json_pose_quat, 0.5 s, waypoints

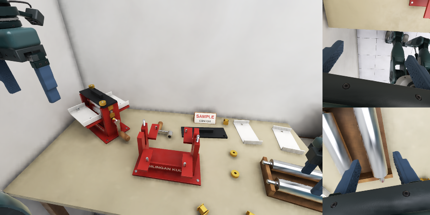R 509 -300 100, 0 0 -100, -100 0 0, 58. L 299 387 377, 0 0 -100, 0 -100 0, 110. Base. Head 19 33. Camera 113 29 529, 79 28 -55, 33 -94 0
{"right": {"position": [0.509, -0.300, 0.100], "rotation": [0.001, -0.709, 0.705, -0.002], "gripper": 0.058}, "left": {"position": [0.299, 0.387, 0.377], "rotation": [0.000, 1.000, 0.000, 0.000], "gripper": 0.110}, "base": [0.000, 0.000, 0.000], "head": [0.339, 0.581]}

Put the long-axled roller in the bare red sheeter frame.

{"right": {"position": [0.509, -0.304, 0.048], "rotation": [0.001, -0.707, 0.707, -0.003]}}
